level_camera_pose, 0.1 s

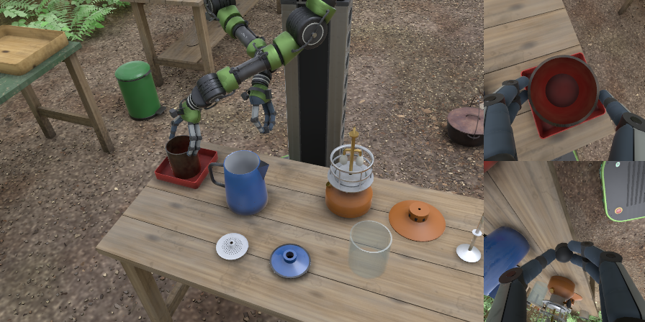R -17 897 1173, 7 91 -42, 59 30 75, 18, tips 0 -20 144, 12 14 146, -12 15 146. L -302 884 1107, -38 87 -33, -66 0 75, 105, tips 0 61 145, 12 -61 147, -12 -61 147. Base. Camera 1002, -7 66 74, 99 11 0
R496724543507591458559530575018t500500500i500500500m500500500 L424721527462587467434500575105t500500500i500500500m500500500 B500500500

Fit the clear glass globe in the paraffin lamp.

R496724543507591458559530575003t500516495i500491497m500483492 L430712528464586465432500573126t500513500i500487500m500487500
